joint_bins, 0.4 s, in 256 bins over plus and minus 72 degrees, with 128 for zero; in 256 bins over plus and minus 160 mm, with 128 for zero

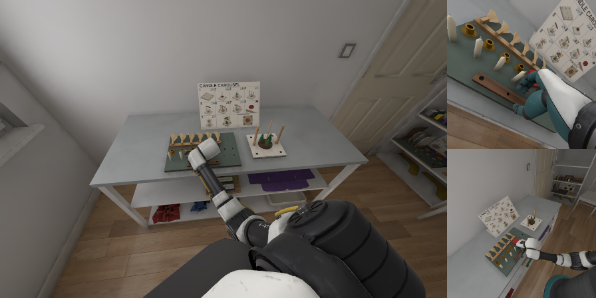R joints 20 3 89 -15 -75 29, 542 -300 50, 0 0 -100, 87 -49 0, 33, tips 14 23 124, 24 70 125, 7 71 126, -10 41 66, -21 39 60. Torso joints 361. Base. Head -36 45. Camera 71 -51 683, 56 -42 -72, -59 -81 2

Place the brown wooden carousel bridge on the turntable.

127 128 126 128 132 129 87 128 128 128 128 128 128 128 128 128 128 128 128 128 128 128 128 128 128 128 128 128
